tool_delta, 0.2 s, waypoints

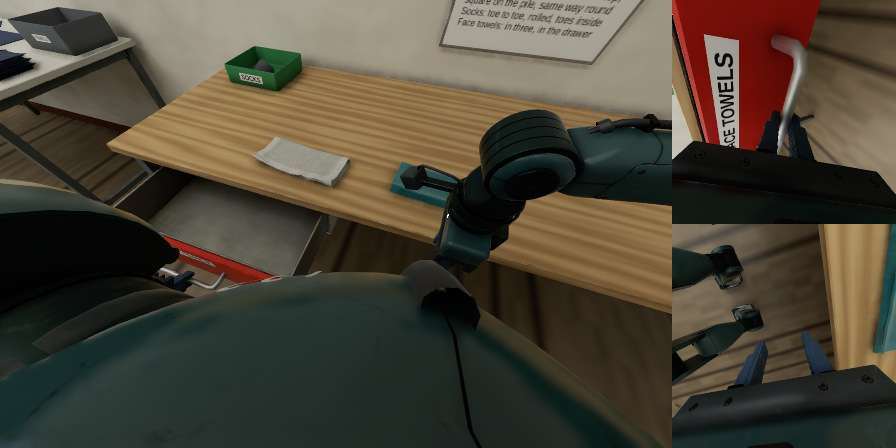R 172 338 175, 2 100 6, 40 -6 92, 48. L -390 566 220, 10 63 77, -22 77 -60, 14. Base. Head 20 55. Camera 1271, 0 82 57, 100 0 0

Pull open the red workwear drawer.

R500500500501500500500 L500500499499500500526 B500500500
